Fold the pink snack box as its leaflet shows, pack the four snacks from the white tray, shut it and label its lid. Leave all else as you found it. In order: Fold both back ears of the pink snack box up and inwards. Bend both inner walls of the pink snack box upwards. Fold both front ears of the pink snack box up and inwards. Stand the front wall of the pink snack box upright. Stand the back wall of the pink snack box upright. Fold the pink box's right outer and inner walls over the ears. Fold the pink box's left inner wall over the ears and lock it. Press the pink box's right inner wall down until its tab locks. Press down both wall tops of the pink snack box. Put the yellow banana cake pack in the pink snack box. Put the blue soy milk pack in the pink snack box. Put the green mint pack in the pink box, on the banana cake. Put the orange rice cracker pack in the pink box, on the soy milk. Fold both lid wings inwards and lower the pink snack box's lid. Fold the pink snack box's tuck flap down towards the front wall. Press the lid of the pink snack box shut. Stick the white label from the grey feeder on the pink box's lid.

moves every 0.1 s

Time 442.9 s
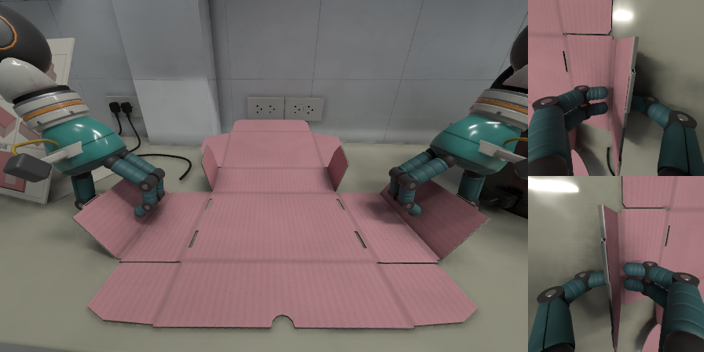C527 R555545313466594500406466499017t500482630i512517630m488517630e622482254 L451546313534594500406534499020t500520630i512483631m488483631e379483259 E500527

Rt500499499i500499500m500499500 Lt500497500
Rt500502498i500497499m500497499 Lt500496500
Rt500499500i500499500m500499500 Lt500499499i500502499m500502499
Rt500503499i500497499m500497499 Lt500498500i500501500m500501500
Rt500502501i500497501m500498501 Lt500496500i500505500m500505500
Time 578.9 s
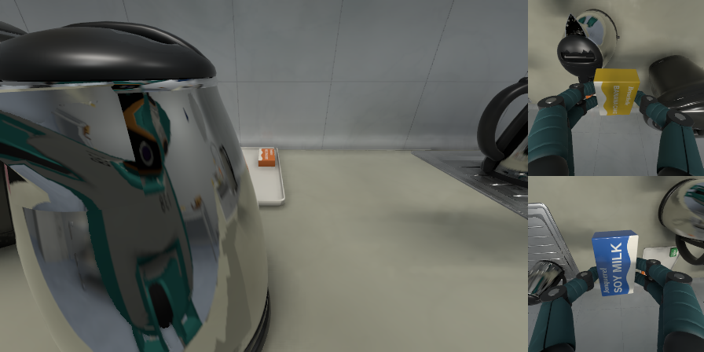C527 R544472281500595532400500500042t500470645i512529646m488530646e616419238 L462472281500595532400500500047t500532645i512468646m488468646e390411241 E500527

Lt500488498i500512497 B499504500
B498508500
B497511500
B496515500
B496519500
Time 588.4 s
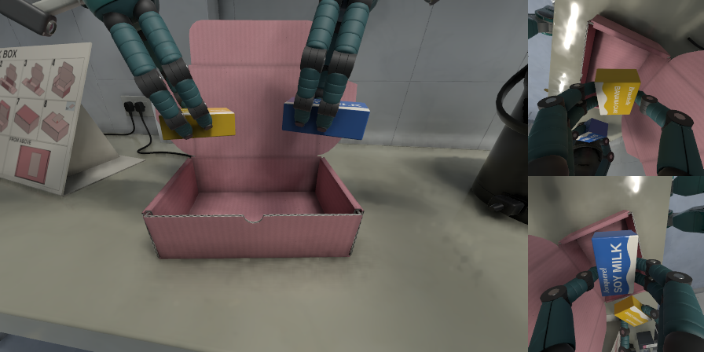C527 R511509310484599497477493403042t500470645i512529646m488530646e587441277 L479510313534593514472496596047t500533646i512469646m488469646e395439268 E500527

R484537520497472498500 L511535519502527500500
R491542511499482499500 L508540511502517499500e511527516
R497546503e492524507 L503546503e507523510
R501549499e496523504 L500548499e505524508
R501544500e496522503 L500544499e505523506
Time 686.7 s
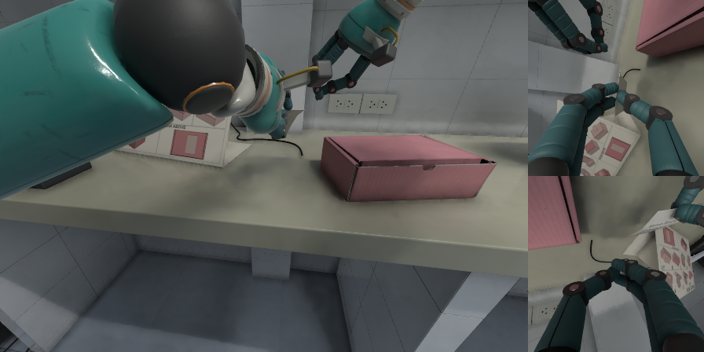C527 R525505358458577548410467473000t500497643i512502646m488503645e595436275 L507512340533529590515593465000t500508645i512496646m488494646e419518264 E497527

L500500501
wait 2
L500500500
hold
B500499500
B500495500
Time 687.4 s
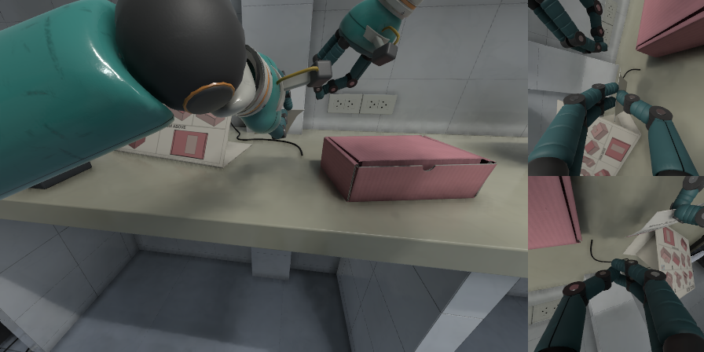C527 R525505358458577548409467473000t500497643i512502646m488503645e596436275 L507512340533529590515593465000t500508645i512496646m488494646e419518264 E497527

B500491500
B500486501
B500482501
B500477501
Li500509496m500506498 B500474501
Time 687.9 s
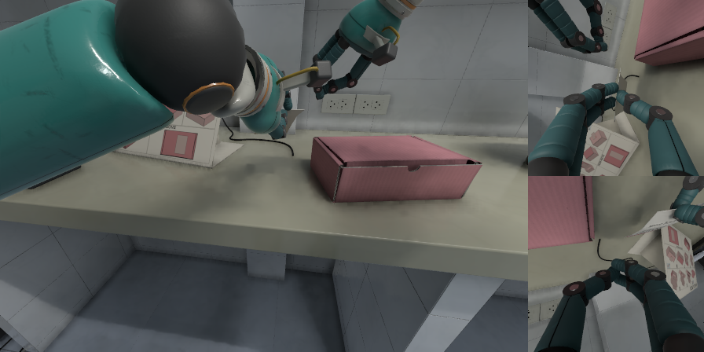C527 R525505358458577548409467473000t500497643i512502646m488503645e596436275 L507512340533529590515593465000t500508645i512496646m488494646e419518264 E497527

B500471502
B500468502
B500466502
B500465501
B500464501
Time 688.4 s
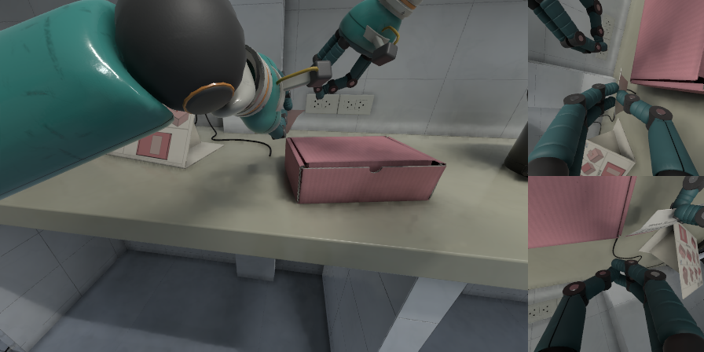C527 R525505358458577548409467473000t500497643i512502646m488503645e596436275 L507512340533529590515593465000t500508645i512496646m488494647e419518264 E497527

B500463502
B500463502
B500464502
B500466502
B500468501
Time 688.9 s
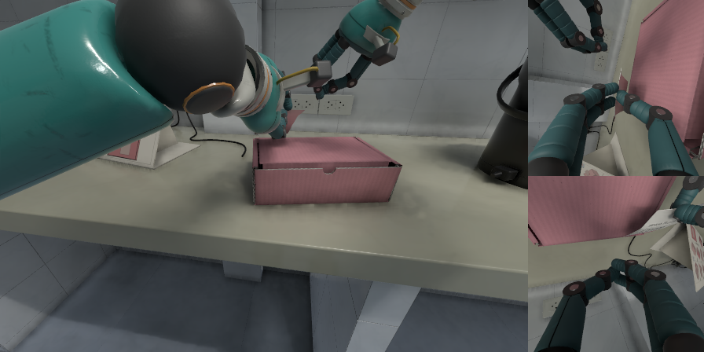C527 R525505358458577548410467473000t500497643i512502646m488503645e595436275 L507512340533529590515593465000t500508645i512496646m488494647e419518264 E497527

B500471501
B500474501
B500478501
B500482501
B500486501
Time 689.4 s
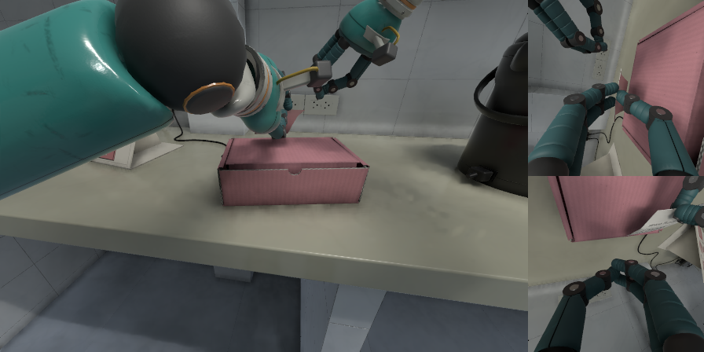C527 R525505358458577548410467473000t500497643i512502646m488503645e595436275 L507512340533529590515593465000t500508645i512496646m488494647e419518264 E497527

B500491501
B500495500
hold
hold
R498500500
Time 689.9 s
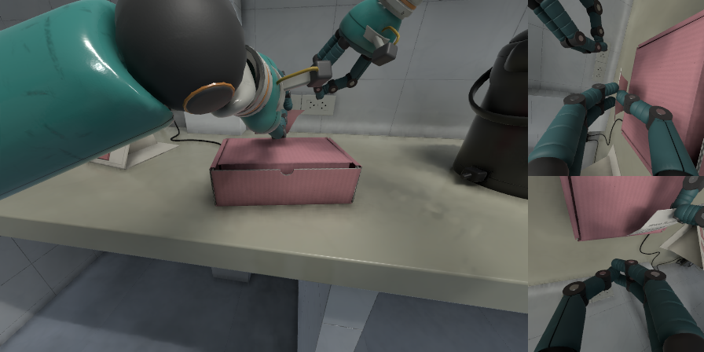C527 R525505358458577548410467473000t500497643i512502646m488503645e596436275 L507512340533529590515593465000t500508645i512496646m488494647e419518264 E497527

R488506499 L499502499
R477516498 L499505498500501500500
R471523497 L498509498
R472523498500501500500 L498511498500501500500t500492497m500507497
R483513499e481498507 L499513495
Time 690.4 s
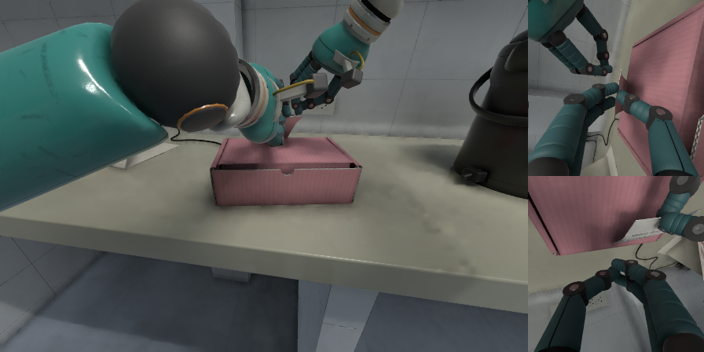C527 R514514357458577549409467474000t500497643i512502646m488503645e586437280 L506515339534529590514593465000t500508645i512496646m488494647e418520262 E497527

R493506499e491497502 L500514492
R491510497e488499504 L501514492
R484518495e481501506 L501513493
R487513497e485501505
Re494500501 L500502499
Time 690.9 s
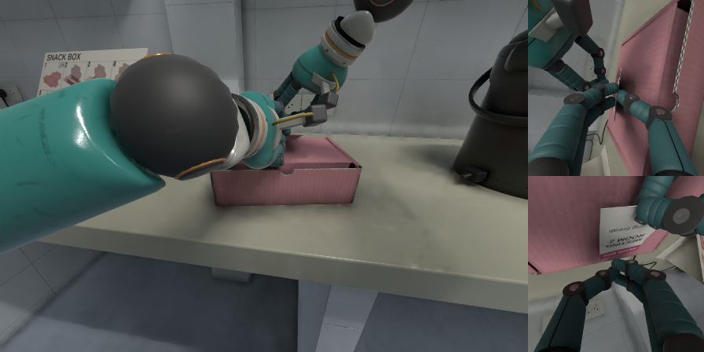C527 R508520356458577549409467474000t500497643i512502646m488503645e578437282 L506522336534529590514593465000t500508645i512496646m488494647e417523259 E497527

R500501500
R501500500
hold
hold
hold
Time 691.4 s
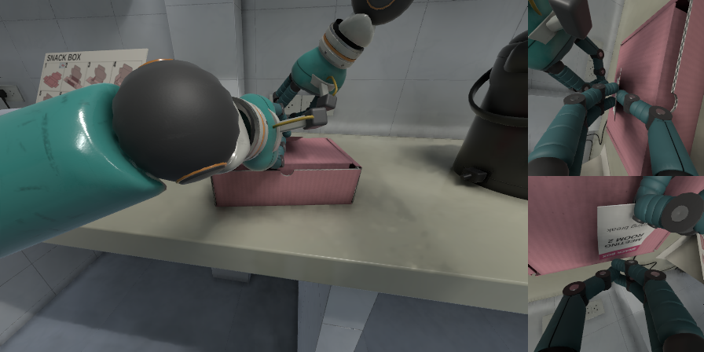C527 R508520356458577549409467474000t500497643i512502646m488503645e578437282 L506522336534529589514593465000t500508645i512496646m488494647e417524258 E497527

R499499500 L499498500
hold
hold
hold
R500503501 L505500500500505500500
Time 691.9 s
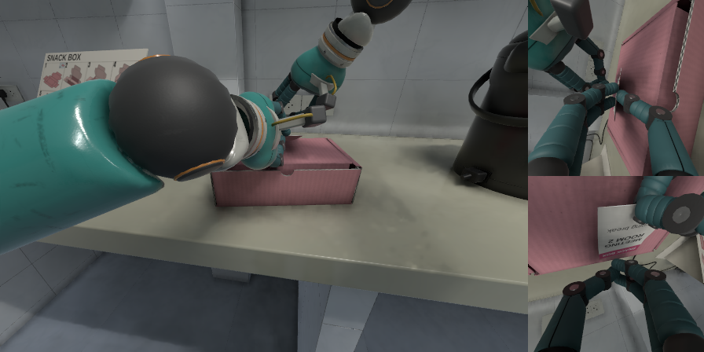C527 R507520356458577549409467474000t500497643i512502646m488503645e578437282 L506522336534529589514593465000t500508645i512496646m488494647e417524258 E497527

R501505501500499500500 L509500501500509500500
R500504501 L506500501500507500500
hold
hold
hold
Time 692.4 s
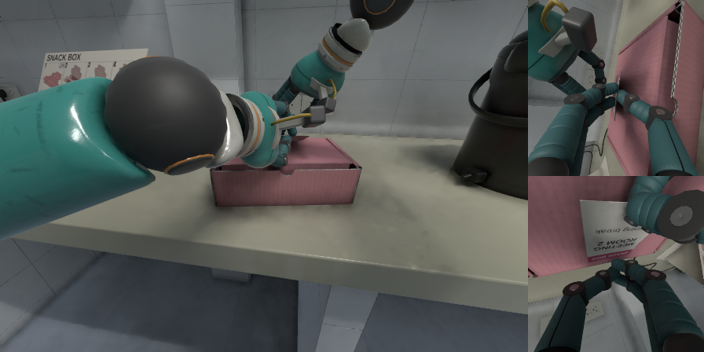C527 R507522356458577548409467474000t500497643i512502646m488503645e578438283 L508522336542529586511593464000t500508645i512496646m488494647e415522259 E497527

hold
hold
L501501500
hold
hold
hold
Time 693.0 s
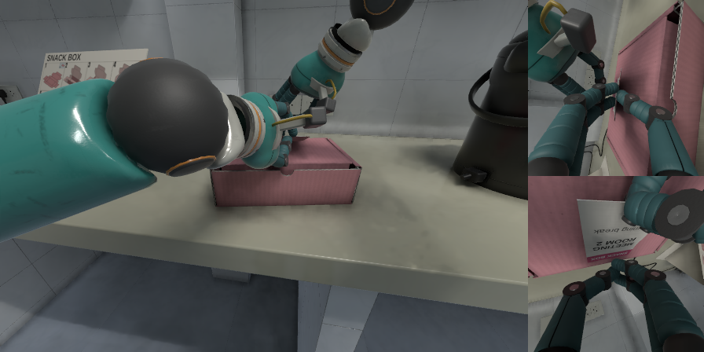C527 R507522356458577548409467474000t500497643i512502646m488503645e578438283 L509522336542529586511593464000t500508645i512496646m488494647e415522259 E497527

R500508499
R500516498
R500517498e499509504 L500500500
R500512499e502509503
R501510499e503509503
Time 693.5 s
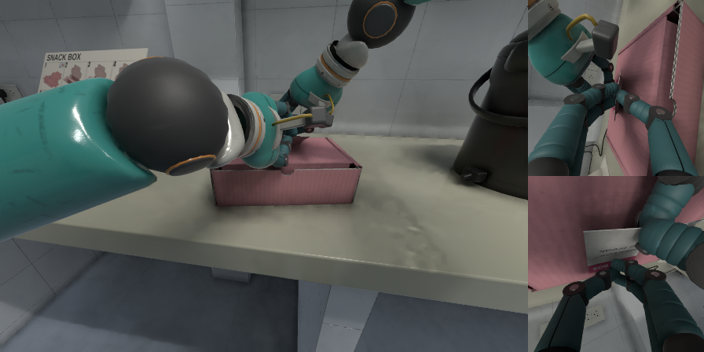C527 R507527356458576549410467474000t500497643i512502645m488503645e578441284 L509522336542529586511593464000t500508645i512496646m488494646e415522260 E497527

R501513498e502510503
R501512499 Lt500489495i500510495m500507497
Lt500488494i500512494m500508496
Lt500486493i500513493m500509496
hold
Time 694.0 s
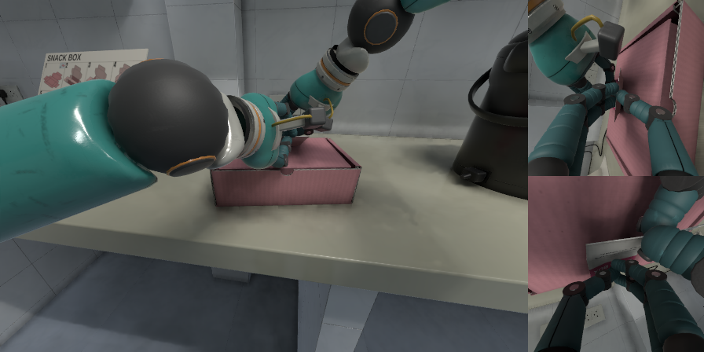C527 R507528356457576549410466473000t500497643i512502645m488503645e579443285 L509522336542529586511593464000t500508645i512496646m488495646e415522260 E497527

Lt500489495i500510495m500507497
Lt500496499i500503499m500502499
Lt500501500i500499500m500499500
Lt500502500i500498500m500498500
Lt500504500i500496500m500496500
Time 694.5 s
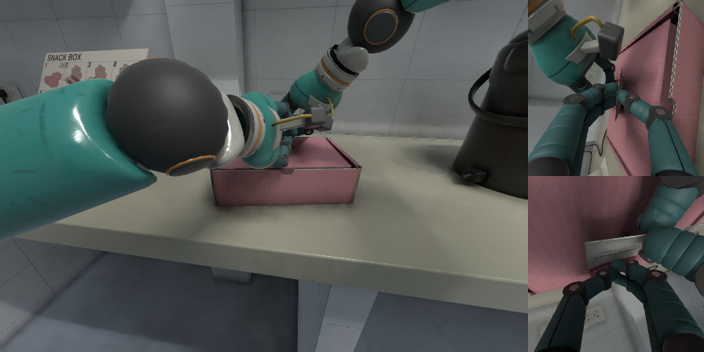C527 R507527356457576549410466473000t500497643i512502644m488503645e579443285 L509522336542529586511593464000t500510646i512495646m488494646e415522260 E497527

Lt500504500i500495500m500495500
Lt500513499i500486500m500487500
Lt500515499i500487500m500487500
Lt500515499
Lt500511500i500494501
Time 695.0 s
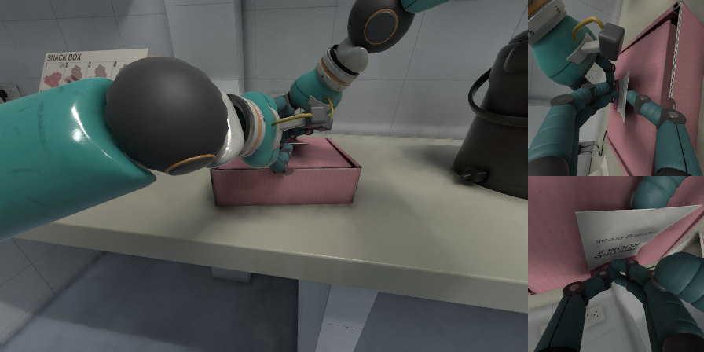C527 R507527356457576549410466473000t500497643i512502645m488503645e579443285 L509522336542529586511593464026t500524645i512482646m488481646e415522260 E497527

hold
L499499497t500503501
L497499493
L496498490t500498500
L495496488t500495499
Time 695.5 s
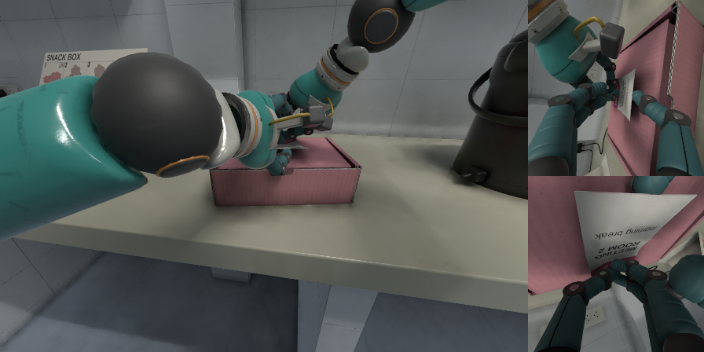C527 R507527355457576549410466473000t500497643i512502644m488503645e579443284 L507521334541529586511593464035t500532646i512479647m488479646e414522259 E497527

Ri500493498 L497495486t500494499
L497496486t500493499e493499498
Rt500508496 L494495481t500492498
L489491476499501500500t500492498
L475486480496502501500
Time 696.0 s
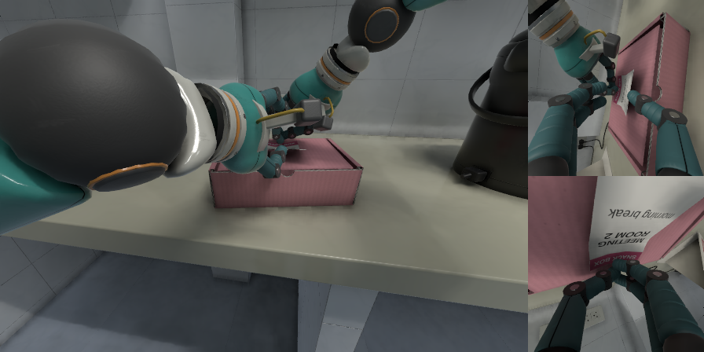C527 R507527355457576549410466473000t500498643i512503645m488503645e579443285 L505519327542528586511593464029t500525645i512479647m488479646e409522256 E497527

L461484491493504502500t500498500e457472496
L456482495492505502500t500500501e450462495
L455481495492505503500t500501501e451458490
L455481495492504503500e453455485
L456481495493504502500e455452480
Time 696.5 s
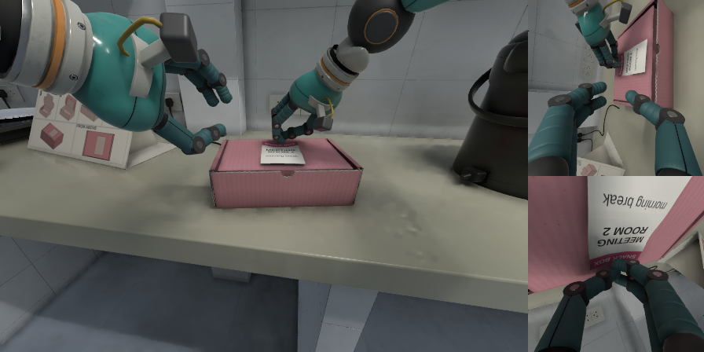C527 R507528355457576549410466473000t500498643i512503645m488503645e579443285 L481509320547541578503587452026t500522646i512479647m488479646e384503251 E497527

L455483494492505503500
L459484495492505503500
L475488498
hold
L500501501499500500500
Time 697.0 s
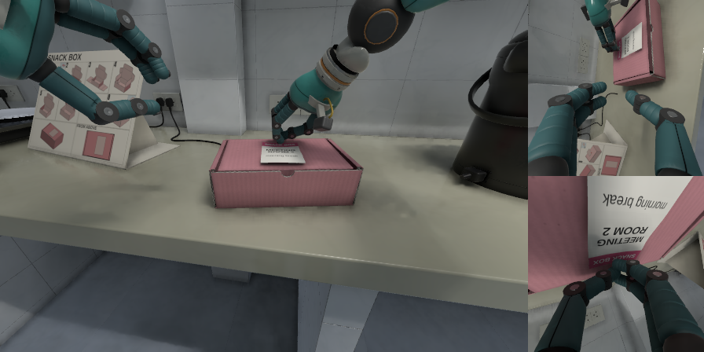C527 R507527355457576549410466473000t500498643i512503645m488503645e579443285 L464502318550550571497583444026t500522646i512479647m488479646e370484241 E497527

hold
hold
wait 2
L500501502
L500501503
hold
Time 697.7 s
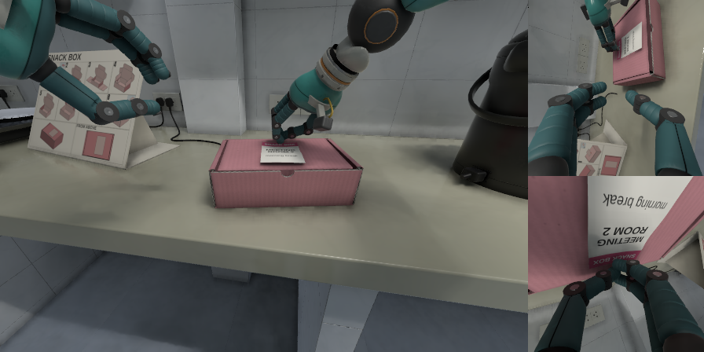C527 R507527355457576549410466473000t500498643i512503645m488503645e579443285 L464502318550550571497582443026t500522646i512479647m488479646e370484241 E497527

hold
hold
R503500501
R503492497
R502492482
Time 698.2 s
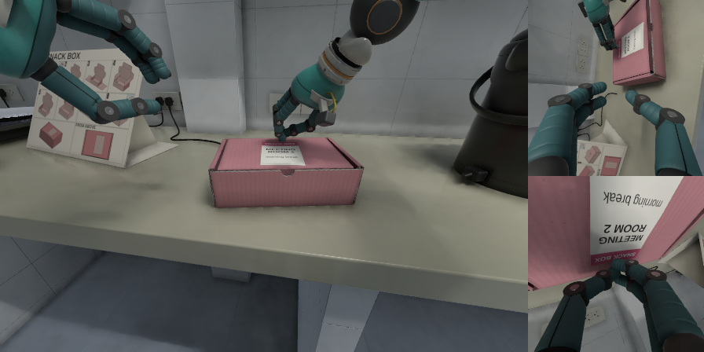C527 R508525354458577549409467474000t500498643i512502645m488503645e580441284 L464502318550550571497582443026t500522646i512479647m488479646e370484241 E497527

R502499466500499500500
R502510472
R501514489
R500505498e500501500
R500495495e499491497
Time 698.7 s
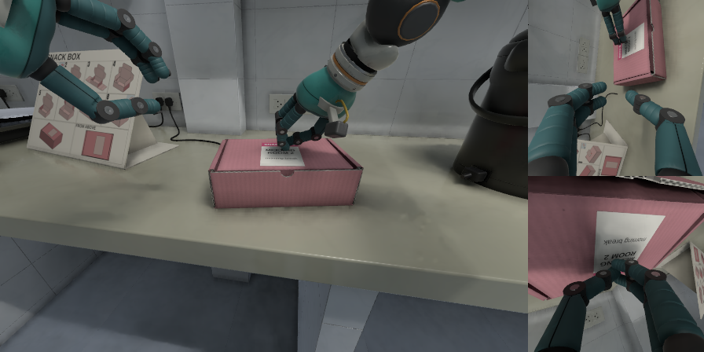C527 R508527344457576548410467473000t500498643i512502645m488503645e584440281 L464502318550550571497582443026t500522646i512479647m488479646e370484241 E497527

R500494481
R501499470
R501504478
R501509492
R500511498
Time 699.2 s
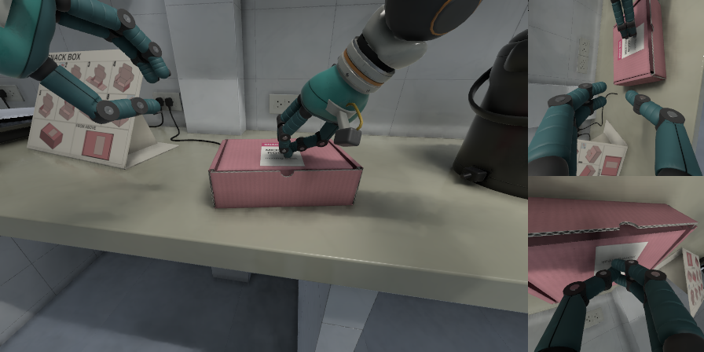C527 R509528335457576549410467473000t500498643i512502645m488503645e590441280 L464502318550550571497582443026t500522646i512479647m488479646e370484241 E497527

R500510499
R500509499
hold
hold
hold
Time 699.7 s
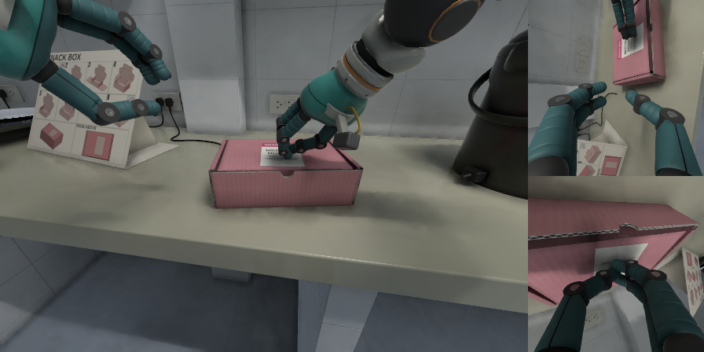C527 R508528335457576549410466473000t500498643i512501644m488503645e591442280 L464502318550550571497582443026t500522646i512479647m488479646e370484241 E497527

R505489495497501499500
R510471491496501498500t500504498i500497499m500497499 L500500501
R518460490497501498500t500493501i500507501m500507501
R527465488497501498500t500492502m500506502
R534472488496501499500t500484502i500516501m500514501e527481472
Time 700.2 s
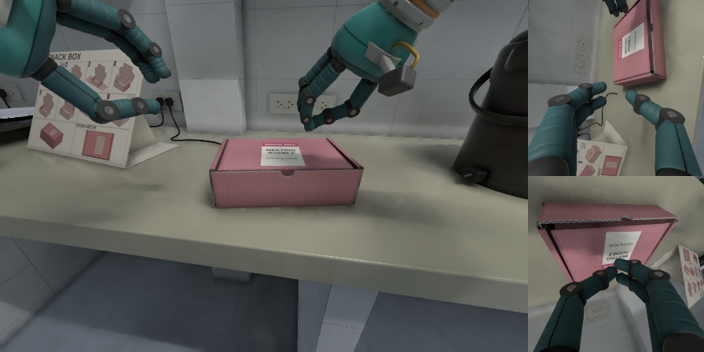C527 R517514331460580546408468476000t500494644i512506646m488507646e595427271 L464502318550550571497582444026t500522646i512479647m488479646e370484241 E497527

R538478488496500499500t500493502i500506501m500505501e534492471
R540482488496500498500t500489500i500511500m500511500
R541484488496501498500t500497500i500504500m500504500
R542486488496501498500t500489500i500512500m500512500
R540489490496501498500t500489500i500511500m500511500
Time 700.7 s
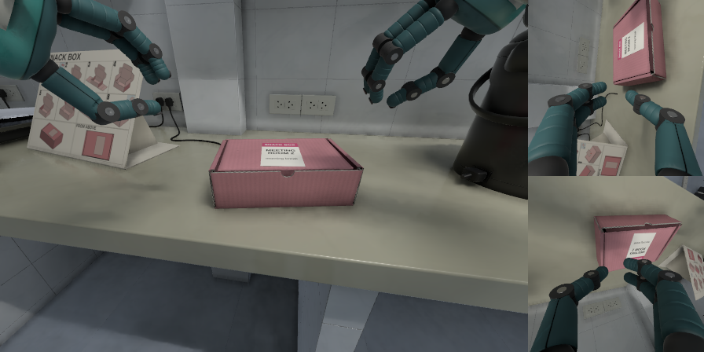C527 R541503323463584540407469480025t500478646i512521646m488521646e613427254 L464502318550550571497582443026t500522646i512479647m488479646e370484241 E497527

R524494494
R507498498t500495500i500505500
hold
R499501501
hold
